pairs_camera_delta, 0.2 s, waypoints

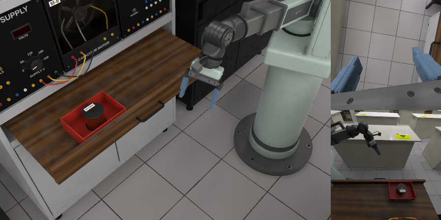R 102 -36 1125, -24 84 48, -90 -38 21, 94. Camera 1013, -2 -67 -74

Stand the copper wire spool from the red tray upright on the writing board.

position x=-52 y=-4 z=+21 rotation rx=-3.9 ry=+0.3 rz=+4.6
